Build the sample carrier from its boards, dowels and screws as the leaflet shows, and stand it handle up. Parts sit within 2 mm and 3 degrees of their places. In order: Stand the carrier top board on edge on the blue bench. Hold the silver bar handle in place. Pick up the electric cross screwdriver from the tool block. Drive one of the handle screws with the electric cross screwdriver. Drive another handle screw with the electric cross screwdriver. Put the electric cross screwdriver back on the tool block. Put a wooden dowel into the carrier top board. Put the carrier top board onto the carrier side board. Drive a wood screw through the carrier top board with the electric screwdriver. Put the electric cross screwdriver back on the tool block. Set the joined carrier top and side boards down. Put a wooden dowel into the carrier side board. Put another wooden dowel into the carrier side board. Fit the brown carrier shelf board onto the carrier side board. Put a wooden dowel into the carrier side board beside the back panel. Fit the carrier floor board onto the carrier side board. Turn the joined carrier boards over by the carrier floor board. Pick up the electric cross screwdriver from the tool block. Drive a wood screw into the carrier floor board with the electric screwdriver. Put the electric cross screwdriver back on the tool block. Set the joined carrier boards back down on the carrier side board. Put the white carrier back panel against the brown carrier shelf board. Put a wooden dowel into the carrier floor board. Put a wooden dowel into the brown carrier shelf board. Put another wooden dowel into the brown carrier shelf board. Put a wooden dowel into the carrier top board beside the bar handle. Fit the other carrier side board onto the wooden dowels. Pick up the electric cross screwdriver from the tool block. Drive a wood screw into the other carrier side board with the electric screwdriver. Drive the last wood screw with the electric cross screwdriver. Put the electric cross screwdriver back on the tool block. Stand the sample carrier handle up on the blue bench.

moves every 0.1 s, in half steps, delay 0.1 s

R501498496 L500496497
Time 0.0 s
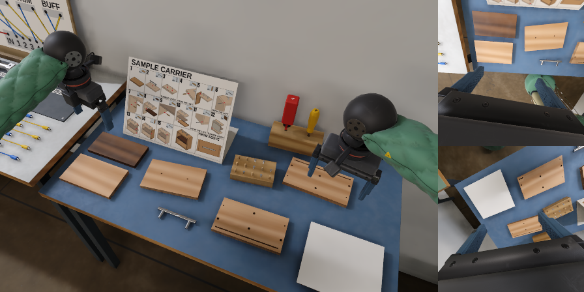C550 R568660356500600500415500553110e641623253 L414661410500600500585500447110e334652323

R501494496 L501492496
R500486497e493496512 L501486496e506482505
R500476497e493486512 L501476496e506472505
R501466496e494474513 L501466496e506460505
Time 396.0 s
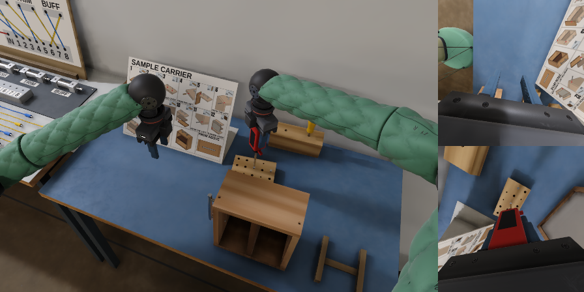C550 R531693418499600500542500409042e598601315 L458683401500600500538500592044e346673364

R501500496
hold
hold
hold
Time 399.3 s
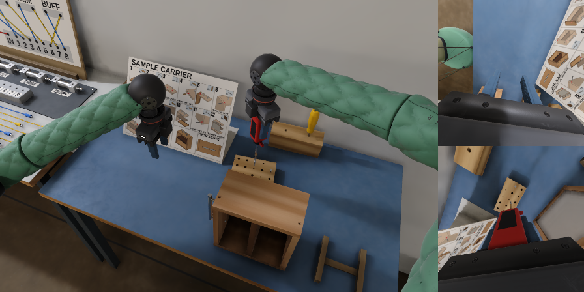C550 R530678415499600499544500410042e599594313 L458683401500600500538500592044e346673364

R470402439500488500500e506452484
R470402439500486500500e507458482
R470410439500486500500e506464484
R470412436500486500500e506466484
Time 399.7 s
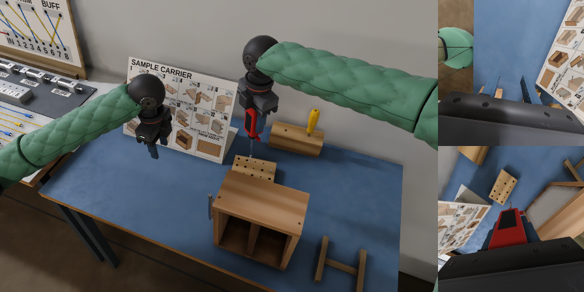C550 R522656402500600500553500415042e604580305 L457683401500600500538500592044e346673364

R469412435500484500500e504464483
R466414428500484500500e505466481
R463416425500484500500e503464481
R463422422499482502500e500468484
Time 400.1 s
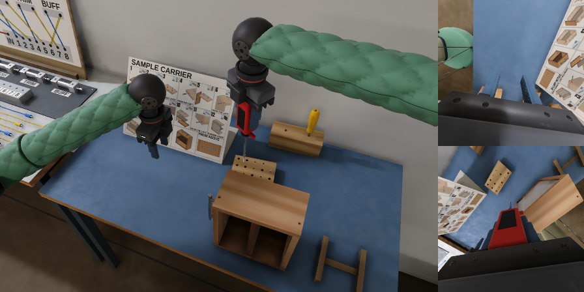C550 R517642390500600501561501421042e606573301 L458683401500600500538500592044e346673364

R459424419497480500500e500468484
R458430416500480500500e502474486
R458438413500480500500e502476486
R456450409500480500500e500478487
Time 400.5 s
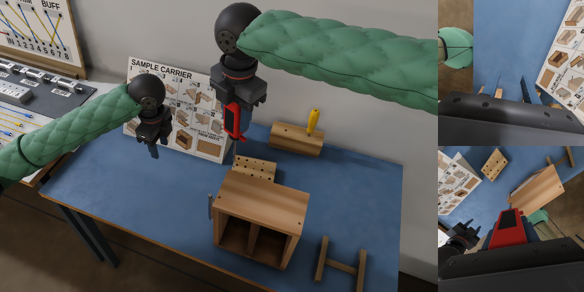C550 R507626371500600501572500431042e607563294 L457683401500600500538500592044e346673364

R456468409500480500500e498486493
R468504432500486500500e499506504
R481538461497492500500e501524514
R491536482e500524516
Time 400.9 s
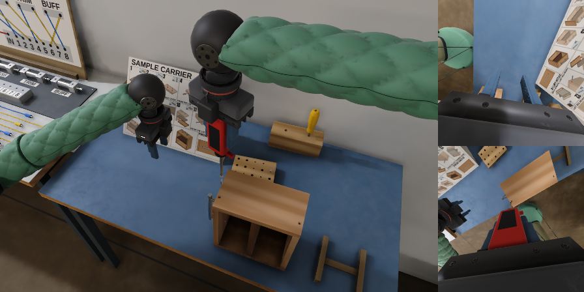C550 R500626358500600500579500439042e608561292 L457682401500600500538500592044e346673364

R498514493500498500500
hold
hold
hold
